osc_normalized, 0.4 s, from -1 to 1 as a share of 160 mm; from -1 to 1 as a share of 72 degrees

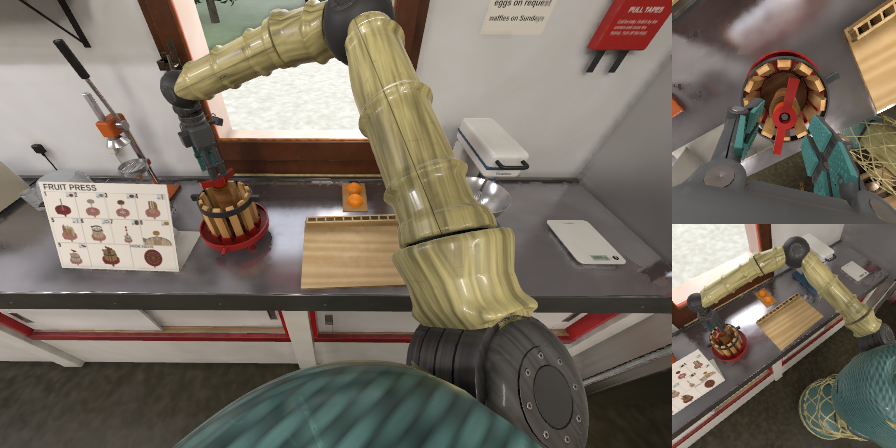R 894 -202 305, 0 -1 -100, -100 -4 0, 60. Base. Head -40 45. Camera 113 -53 752, 54 -45 -71, -64 -77 0

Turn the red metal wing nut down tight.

[-0.003, -0.001, -0.115, 0.000, -0.001, 0.045, 0.03, 0.000, 0.000, 0.000, 0.000, 0.000]
